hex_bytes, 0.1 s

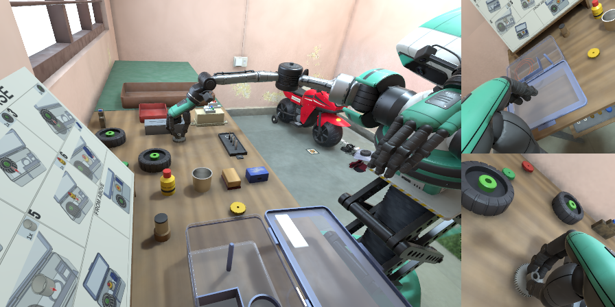R -162 421 808, -1 100 -1, -95 -1 -31, 7, tips 15 35 124, 24 58 126, 6 57 125, -10 41 60, -22 41 54. L 330 215 374, 1 100 0, 92 -1 39, 96, tips 15 12 123, 21 -106 124, 4 -106 125, -13 -107 122, -28 -104 102. Base. Camera 452, 4 52 85, 100 -8 0

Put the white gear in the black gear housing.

86275D75C80480081CFFF800800800800800800800800800800800800800800800800800800800800800000800800800800800800800800800800800800800800800800800800
